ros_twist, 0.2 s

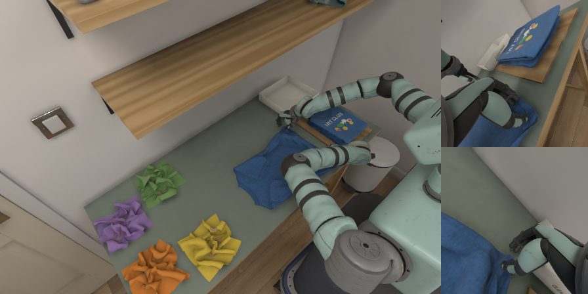R 620 -195 815, -4 1 -100, 100 -3 -4, 28, tips 12 19 104, 18 60 105, 4 60 106. L 355 -215 803, 1 0 -100, -92 39 -1, 28, tips 13 -19 104, 17 -59 105, 4 -60 105. Base. Camera 127 509 1720, 52 -35 -78, -63 -78 -7

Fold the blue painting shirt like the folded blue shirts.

right_twist: {linear: {x: 0.001, y: 0.006, z: -0.086}, angular: {x: 0.01, y: 0.00, z: -0.17}}
right_gripper: {position: 0.028}
right_thumb: {thumb_x: 0.000, thumb_y: 0.000, thumb_z: 0.000}
right_index: {index_x: 0.000, index_y: 0.000, index_z: 0.000}
right_middle: {middle_x: 0.000, middle_y: 0.000, middle_z: 0.000}
left_twist: {linear: {x: 0.000, y: 0.000, z: -0.038}, angular: {x: 0.00, y: 0.00, z: 0.00}}
left_gripper: {position: 0.028}
left_thumb: {thumb_x: 0.000, thumb_y: 0.000, thumb_z: 0.000}
left_index: {index_x: 0.000, index_y: 0.000, index_z: 0.000}
left_middle: {middle_x: 0.000, middle_y: 0.000, middle_z: 0.000}
cmd_vel: {linear: {x: 0.000, y: 0.000}, angular: {z: 0.00}}
